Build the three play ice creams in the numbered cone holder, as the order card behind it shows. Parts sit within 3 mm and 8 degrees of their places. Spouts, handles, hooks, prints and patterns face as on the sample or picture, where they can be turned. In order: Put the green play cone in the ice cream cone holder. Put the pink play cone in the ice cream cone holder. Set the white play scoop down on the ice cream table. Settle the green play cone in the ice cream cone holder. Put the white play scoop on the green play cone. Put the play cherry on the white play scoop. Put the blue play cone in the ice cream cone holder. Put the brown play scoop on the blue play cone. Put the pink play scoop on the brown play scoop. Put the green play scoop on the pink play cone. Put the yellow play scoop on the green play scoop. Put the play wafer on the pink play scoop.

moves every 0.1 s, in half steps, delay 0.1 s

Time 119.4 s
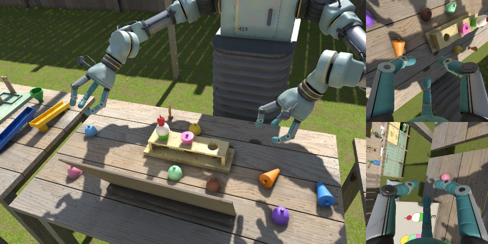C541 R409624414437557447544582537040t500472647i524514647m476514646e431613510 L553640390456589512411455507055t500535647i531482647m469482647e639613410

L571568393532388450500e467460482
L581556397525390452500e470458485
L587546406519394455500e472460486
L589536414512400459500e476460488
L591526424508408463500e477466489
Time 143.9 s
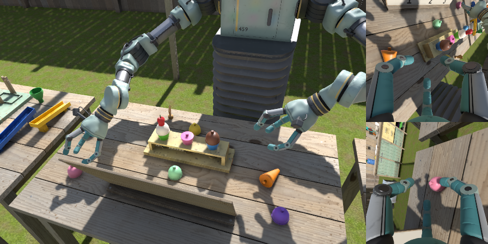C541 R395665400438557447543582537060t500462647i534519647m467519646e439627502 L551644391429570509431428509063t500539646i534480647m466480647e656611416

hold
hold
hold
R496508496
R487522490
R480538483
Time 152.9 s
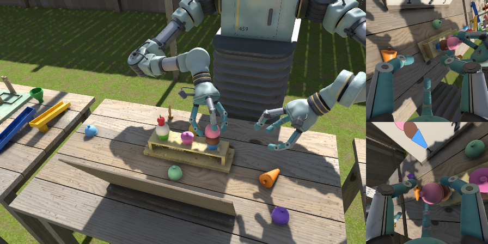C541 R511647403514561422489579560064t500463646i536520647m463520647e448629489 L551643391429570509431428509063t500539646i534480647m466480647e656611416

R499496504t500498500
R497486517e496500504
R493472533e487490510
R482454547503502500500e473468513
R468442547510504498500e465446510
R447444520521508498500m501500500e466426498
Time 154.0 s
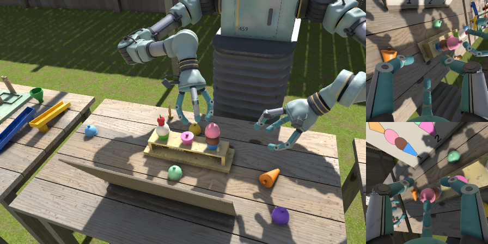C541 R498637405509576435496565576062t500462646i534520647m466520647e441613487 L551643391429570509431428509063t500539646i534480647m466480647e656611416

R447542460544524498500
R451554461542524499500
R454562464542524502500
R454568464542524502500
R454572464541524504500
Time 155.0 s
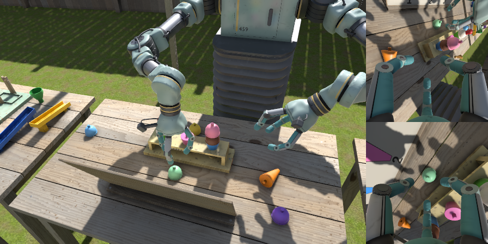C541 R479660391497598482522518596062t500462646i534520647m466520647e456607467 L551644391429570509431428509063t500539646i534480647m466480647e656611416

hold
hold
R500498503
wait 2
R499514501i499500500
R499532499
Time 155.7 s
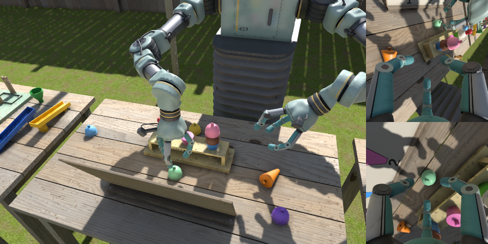C541 R479663390496598483523518596062t500462646i534520647m466520647e457608467 L551643391429570509431428509063t500539646i534480647m466480647e656611416

R497554497
R497564494
R499560496
R500550497
R499538499
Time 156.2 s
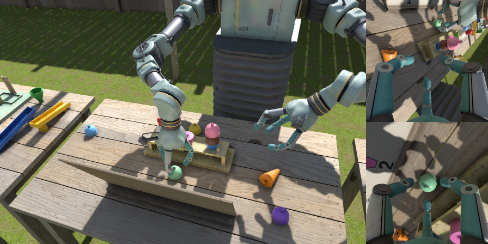C541 R478672389496598483523517596062t500462646i534520647m466520647e459614467 L551644391429570509431428509063t500539646i534480647m466480647e656611416

R499530499
R499520501
hold
hold
R500498503
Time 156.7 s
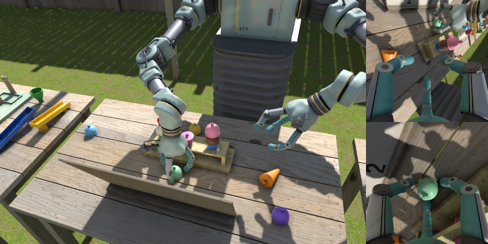C541 R478679388496598483523518596062t500462646i534520647m466520647e461617467 L551643391429570509431428509063t500539646i534480647m466480647e656611416

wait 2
Rt500508500i493496500m507496500
Rt500511500i490494500m511494500
Rt500511500i490494500m511494500
Rt500511500i489494500m511494500
Rt500501500i498499499m502499499
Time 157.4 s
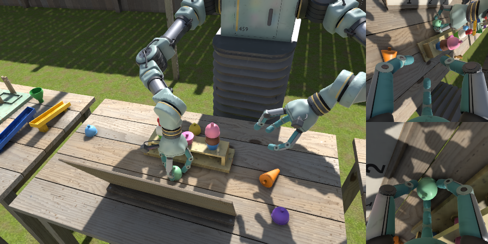C541 R478679388496598483523518596044t500471647i526515648m474515648e461617467 L551643391429570509431428509063t500539646i534480647m466480647e656611416

Rt500503498i494496497m506496497
Rt500506497i489494495m510493495
Rt500509497i488493495m512493495
R500486503i488494496m511494496
R500466503
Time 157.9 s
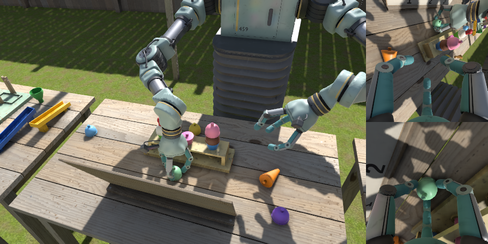C541 R478679388496598483523518596042t500471646i526514647m475515647e461617467 L551644391429570509431428509063t500539646i534480647m466480647e656611416

R502438507500498500500t500508497
R506406514500492500500
R513388530500486500500
R523380548500482500500
R532386567500480500500
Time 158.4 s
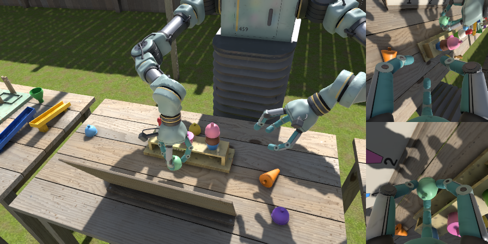C541 R479665391497598482519518597042t500471646i526515647m475515647e458611467 L551643391429570509431428509063t500539646i534480647m466480647e656611416

R539398583500478500500
R545420594501478499500
R546446598501480499500
R541474584501486499500
R528500560
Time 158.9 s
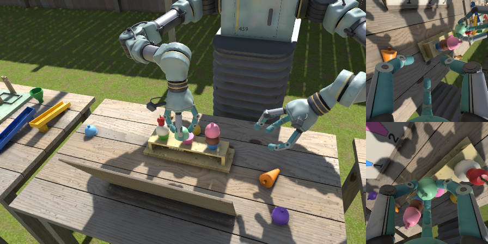C541 R487648406499598482505518598042t500471646i526515647m475515647e448601474 L551643391429570509431428509063t500539646i534480647m466480647e656611416

R516514532
R507516515i488495496m510493496
R503510506
hold
hold
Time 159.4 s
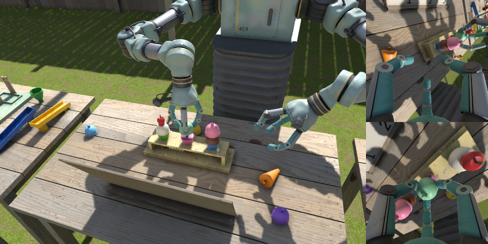C541 R490650412500598482503518598042t500471646i525515647m475515647e446601477 L551644391429570509431428509063t500539646i534480647m466480647e656611416

hold
R500504503
R501512504
R501520504
R501524504
R500524503
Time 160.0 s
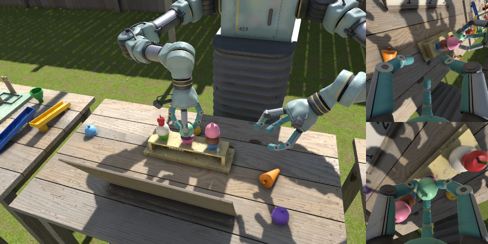C541 R490652412500598482503518598042t500471646i525515647m475514647e446603477 L551643391429570509431428509063t500539646i534480647m466480647e656611416

R500522503
R499514501
hold
R500502503
Ri489494496
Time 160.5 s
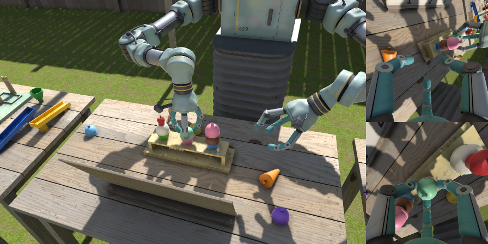C541 R490656412500598482503518598042t500471646i525515647m475514647e446606477 L551643391429570509431428509063t500539646i534480647m466480647e656611416

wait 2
Rt500504499i494497498m505497498
Rt500501500i499500500m500500501
Rt500499500i501501500m499501500
Rt500497500i502502500m498501500
Rt500496500i503502500m497502500
Rt500492500i507504500m493504500
hold
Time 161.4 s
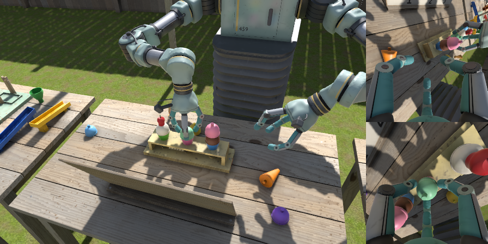C541 R490656412500598482503518598049t500467647i528517647m472516647e446606477 L551643391429570509431428509063t500539646i534480647m466480647e656611416

Rt500495500
hold
hold
R501486504
R500468508
R500444517499496499500
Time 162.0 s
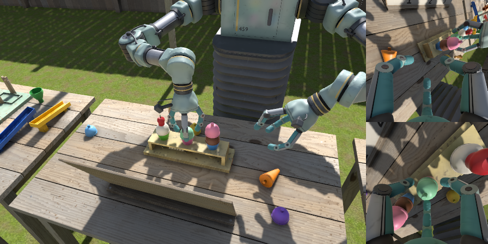C541 R490656412500598482503518598062t500461647i534520647m466520647e446606477 L551643391429570509431428509063t500539646i534480647m466480647e656611416

R500426531496492499500
R502428549493482496500
R504452571487472493500
R504482585483464492500
R504506588479458490500e454556592
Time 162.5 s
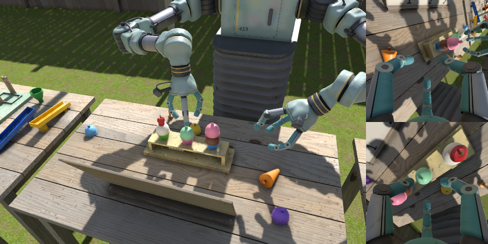C541 R491645422505597477492524597062t500461647i534520647m466520647e439600485 L551643391429570509431428509063t500539646i534480647m466480647e656611416

R502522583476458490500
R504534576476456490500
R504542571474458492500
R504548568473458493500
R504554565472460495500
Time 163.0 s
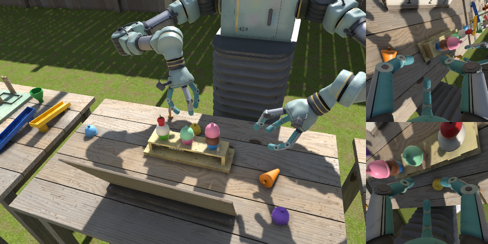C541 R491650435518592466469538587062t500461647i534520647m466520647e433611501 L551643391429570509431428509063t500539646i534480647m466480647e656611416

R504558562472462495500
R506558551476468496500
R506552534482478499500
R507540515
R504526504
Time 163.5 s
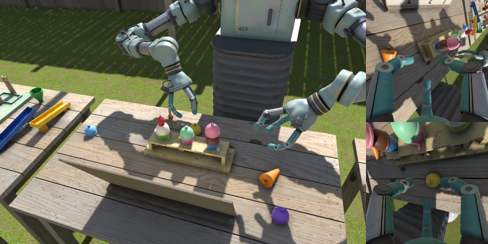C541 R493661444530585457453552571062t500461647i534520647m466520647e431622522 L551643391429570509431428509063t500539646i534480647m466480647e656611416

hold
R503504500
hold
hold
hold
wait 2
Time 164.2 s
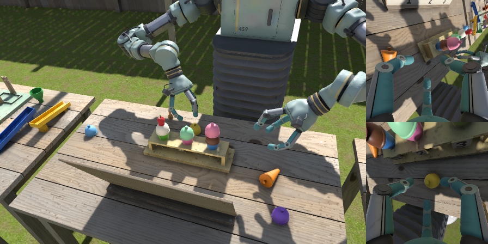C541 R493664444530585456452553570062t500461647i534520647m466520647e432624524 L551643391429570509431428509063t500539646i534480647m466480647e656611416

hold
R503498500
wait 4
R503512497i499499500m501500500
R507528493
R511548486
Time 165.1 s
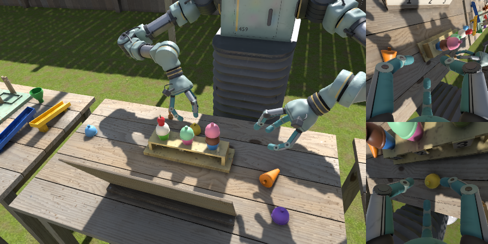C541 R493664444530585456452553570062t500461647i534520647m466520647e432624524 L551643391429570509431428509063t500539646i534480647m466480647e656611416

R514558483
R514556483
R513548487
R510536490
R507528493
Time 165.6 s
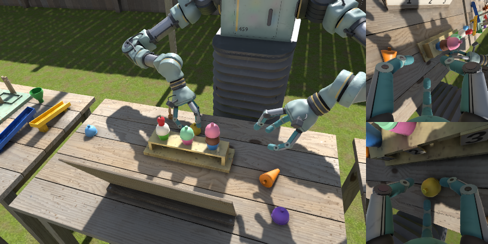C541 R496675441530585456452553570061t500461647i533519647m467520647e435631522 L551643391429570509431428509063t500539646i534480647m466480647e656611416

R504516493
R503508497
hold
hold
Rt500504500i496498500m504498500
Rt500512500i489494500m511494500
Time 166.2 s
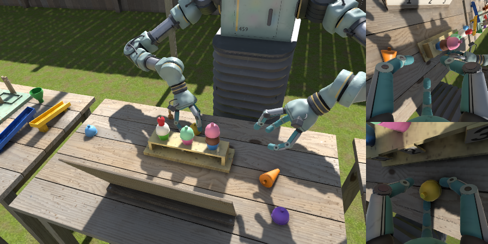C541 R496678440530585456452553570060t500461647i533519647m467519647e437634522 L551643391429570509431428509063t500539646i534480647m466480647e656611416

Rt500512500
Rt500512500i489494500m511494500
R501498501500498500500t500512500i500502499m500502499
hold
Rt500502499i490497497m509497497
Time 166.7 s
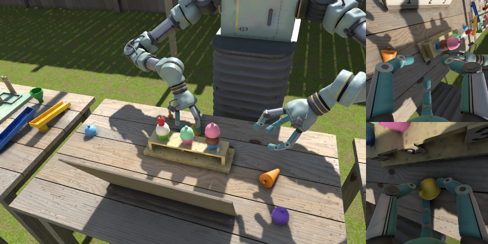C541 R496678439530585456452553570043t500476648i529515648m472515648e437634522 L551643391429570509431428509063t500539646i534480647m466480647e656611416

R500500503t500502497i485491495m515491495
R500496503t500504496i481488494m518489494
R500474503500502500500t500507496i483491494m517492494
R500446500500504500500i484494495m516495495e494482483
R497410486500512500500
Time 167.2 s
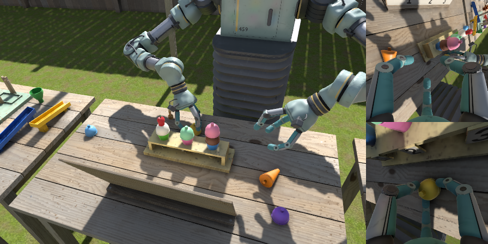C541 R496676440530585456452553570041t500475646i528513647m473513647e436633521 L551643391429570509431428509063t500539646i534480647m466480647e656611416

R495382470501520501500
R492366453501530501500
R489360445501536501500
R488362435500540500500
R485370427500542500500
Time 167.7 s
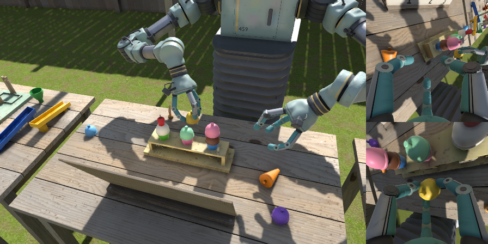C541 R495654432522585453464552577041t500476646i528514647m473513647e434624510 L551643391429570509431428509063t500539646i534480647m466480647e656611416

R480398408499540499500
R477430397497534500500
R479472413497524500500
R487502439499516501500e525514460
R493514470
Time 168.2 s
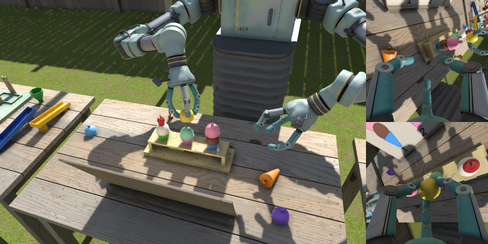C541 R491639414511585448482553583041t500476646i528514647m473513647e437611493 L551644391429570509431428509063t500539646i534480647m466480647e656611416

R497512489
R499506499i483495494m516496495
hold
hold
hold
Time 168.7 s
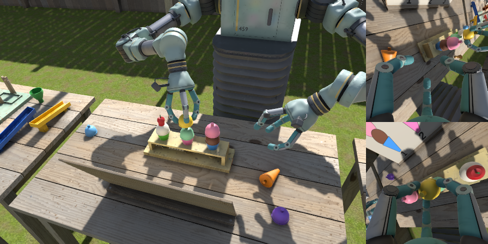C541 R490641412509585448484553583041t500476646i528514647m473514647e439614491 L551643391429570509431428509063t500539646i534480647m466480647e656611416

hold
R501504504503500503500
R503510506504500504500
R503518506504500504500
R503522503
R501524501501500501500
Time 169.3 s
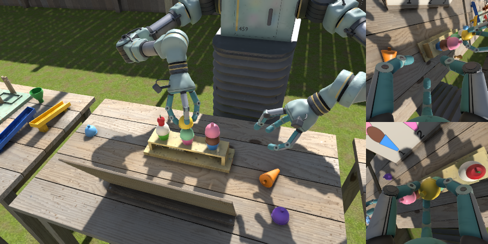C541 R490643412508586450483551584041t500476646i528514647m473514647e439614490 L551643391429570509431428509063t500539646i534480647m466480647e656611416

R501522501
R500516503
hold
hold
hold
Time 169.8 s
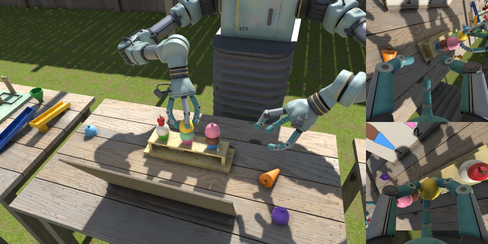C541 R490647412507586450483550585041t500476646i528514647m473514647e440616491 L551643391429570509431428509063t500539646i534480647m466480647e656611416

Rt500505498i487496496m513497496
Rt500502499i495499499m504499499
Rt500499500i501500500m499500500
Rt500498500i502501500m498501500
Rt500497500i503502500m497502500
Rt500496500i503502500m497503500
Rt500488500i506505499m493505499
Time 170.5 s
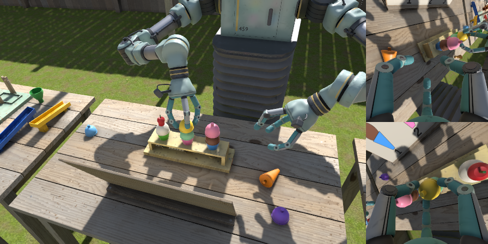C541 R490647412507586450483550585048t500473646i531516648m470516647e440617491 L551643391429570509431428509063t500539646i534480647m466480647e656611416

Ri504504499m496504499
Ri502503499
Rt500497501m500501500
R500494503
R499480513
R496462524
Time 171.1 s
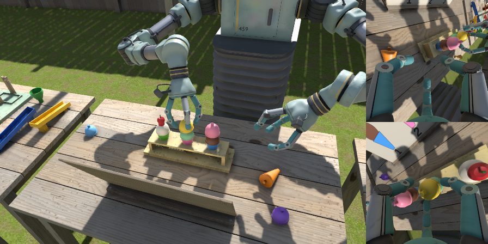C541 R490647412507586450483550585062t500462647i534520647m466519647e440616491 L551643391429570509431428509063t500539646i534480647m466480647e656611416

R493442544501504499500
R487434562506508497500
R477448584513518493500
R467472599520528488500
R463496607522536486500
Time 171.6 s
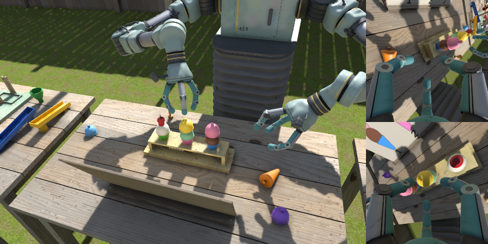C541 R488638422506588452489548587062t500462647i534520647m466519647e435608494 L551643391429570509431428509063t500539646i534480647m466480647e656611416

R462510605525540486500
R463518598525542486500t500499500
R466524592525544488500
R467532588524544490500
R469540587525544491500
